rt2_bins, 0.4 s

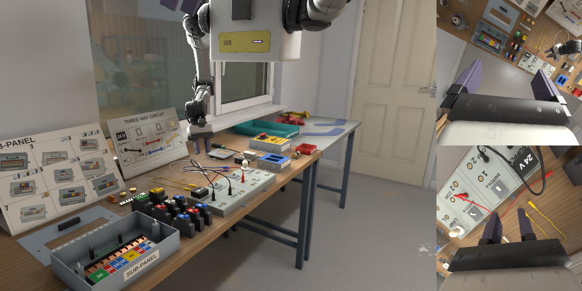R 149 -143 964, 24 35 -91, 83 -56 0, 32. L 468 40 1446, 12 -43 -89, -96 -27 0, 94. Base. Camera 1057 553 1336, -79 -54 -29, -56 83 0

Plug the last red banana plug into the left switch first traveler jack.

0 161 120 118 155 108 79 167 128 128 128 128 128 128 0 128 128 128
